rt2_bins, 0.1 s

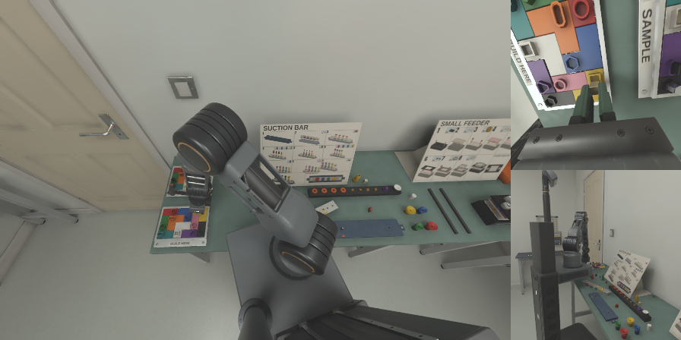R 348 290 56, 6 26 -96, 96 -26 -1, 12. Base. Camera 7 146 785, 52 -16 -84, -30 -95 0

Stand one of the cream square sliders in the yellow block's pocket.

0 128 129 126 128 128 128 255 128 128 128
